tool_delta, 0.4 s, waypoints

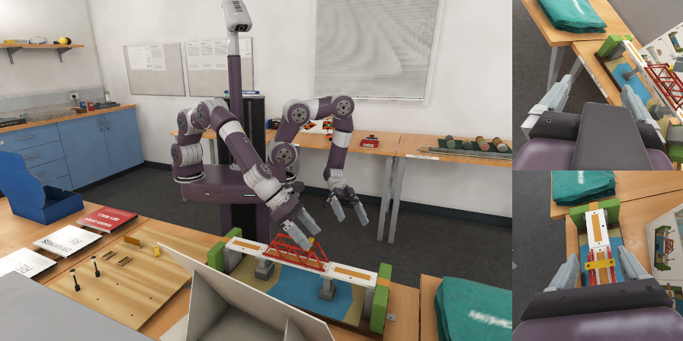R 136 473 737, 63 71 -32, -45 0 -89, 71. L 322 544 952, 12 41 -90, -89 -36 -28, 94. Base. Camera 651, -1 35 94, 100 3 0

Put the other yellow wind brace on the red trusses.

R514499485500500500500 L500500500500500500500 B500500500
